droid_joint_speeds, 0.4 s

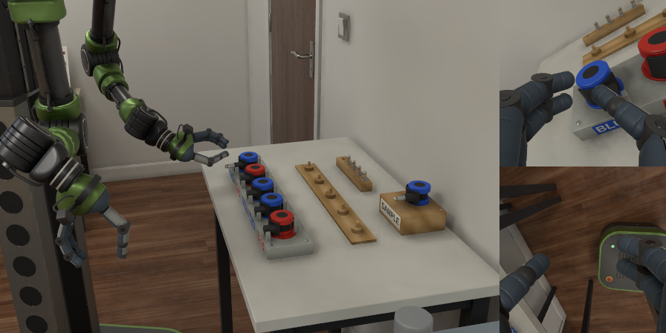R joints 74 -19 131 47 -98 114, 246 -450 974, 14 1 -99, -99 -9 -14, 62, tips 0 -40 146, 12 39 147, -12 39 146. L joints -52 -41 116 -58 -38 141, 360 171 940, 90 39 -19, 22 -78 -58, 16, tips 0 17 146, 12 -16 146, -12 -16 147. Torso joints 712. Base. Camera 649 -1299 1510, -13 91 -39, 99 13 -3

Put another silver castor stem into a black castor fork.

[0.01, 0.00, 0.00, 0.00, 0.00, 0.00, 0.50, 0.000, 0.000, 0.000, 0.000, 0.000, 0.000, 0.000, 0.000, 0.000, 0.99, 0.44, 0.13, 1.73, -0.06, -1.20, 0.87, 0.000, 0.000, 0.000, 0.000, 0.000, 0.000, 0.000, 0.000, 0.000, 0.000, 0.000, 0.000, 0.000]
